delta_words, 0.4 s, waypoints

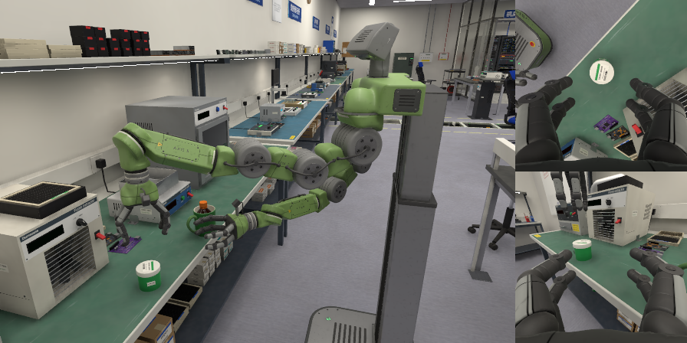R -179 549 982, -89 3 -46, -46 0 89, 84, tips 18 -50 146, 18 50 147, -18 50 146, -18 -50 147. L -312 458 834, 0 100 0, -88 0 -48, 83, tips 18 50 147, 18 -50 147, -18 -50 147, -18 49 147. Camera 1451, 0 33 95, 100 1 0

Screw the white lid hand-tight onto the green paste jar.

done
